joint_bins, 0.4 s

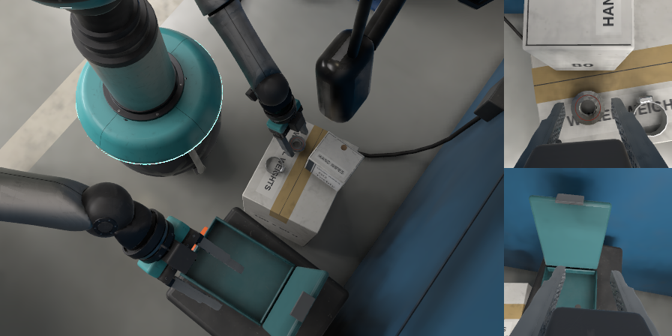R joints 84 11 -113 86 -137 29 -122, 496 153 709, 47 56 -68, 77 -63 0, 52. L joints -20 -4 27 79 -4 -40 27, 179 344 358, 22 27 -94, 77 -64 0, 54. Torso joints 75. Camera 516 195 1473, -25 3 -97, 13 99 0

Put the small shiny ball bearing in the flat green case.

141 189 119 178 121 117 119 167 131 130 128 120 128 132 128 105 128
